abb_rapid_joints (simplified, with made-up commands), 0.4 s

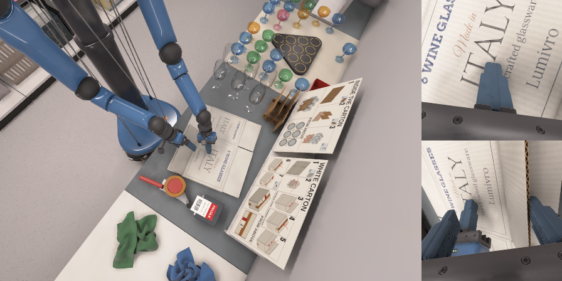R joints -26 12 72 4 -50 -95, 563 37 101, 48 30 -83, -73 -40 -56, 92. L joints -5 24 40 18 -31 117, 644 131 31, 53 -20 -82, -73 -60 -32, 0. Torso joints 821. Base. Camera 828 -118 1105, -20 26 -94, 64 76 7
T_ROB_R: MoveAbsJ [-26.2,11.8,71.6,4.2,-49.5,-94.7], v10, fine, tool0;
T_ROB_R: g_MoveTo 91.8;
T_ROB_L: MoveAbsJ [-4.9,23.9,39.6,17.8,-31.3,117.0], v10, fine, tool0;
T_ROB_L: g_MoveTo 0.0;
Set_torso [821.4];
Set_base [0.0,0.0,0.0];

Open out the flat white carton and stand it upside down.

T_ROB_R: MoveAbsJ [-19.0,15.2,64.1,28.5,-49.3,-117.5], v300, fine, tool0;
T_ROB_R: g_MoveTo 37.6;
T_ROB_L: MoveAbsJ [-4.9,24.4,37.9,18.4,-31.3,116.5], v20, fine, tool0;
T_ROB_L: g_MoveTo 0.5;
Set_base [0.0,0.2,0.0];
